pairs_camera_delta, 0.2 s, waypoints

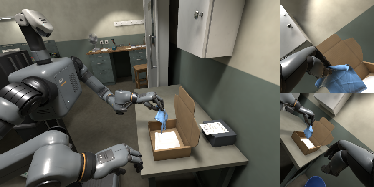R -40 235 417, 38 73 57, 80 -57 19, 28, tips 16 25 124, 26 69 125, 6 69 124, -15 70 121. L 109 79 685, 75 62 22, -64 62 45, 0, tips 16 -34 125, 24 -51 125, 6 -50 124, -14 -43 56. Base. Camera 589, -8 -88 -47

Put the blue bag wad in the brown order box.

R: position x=+0 y=+0 z=+0 grip=+1 thumb thumb_x=+0 thumb_y=+0 thumb_z=+0 index index_x=+0 index_y=+0 index_z=+0 middle middle_x=+0 middle_y=+0 middle_z=+0 ring ring_x=+0 ring_y=+0 ring_z=+0 | L: position x=+20 y=+18 z=-34 rotation rx=-0.2 ry=+2.1 rz=+1.4 thumb thumb_x=+2 thumb_y=-16 thumb_z=-5 index index_x=-1 index_y=+8 index_z=-3 middle middle_x=+0 middle_y=+5 middle_z=-2 ring ring_x=+0 ring_y=+0 ring_z=+0 | base forward=+0 left=+0 turn_left=+0.0
